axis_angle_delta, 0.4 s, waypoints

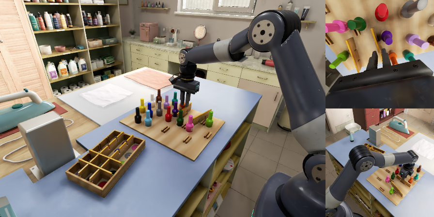R 593 -161 74, 0 0 -100, 100 4 0, 15. Base. Camera 205 499 492, 53 -68 -51, -78 -63 2

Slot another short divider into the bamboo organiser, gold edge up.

position: -0.3 -0.1 -2.7
base: 0.0 0.0 0.0
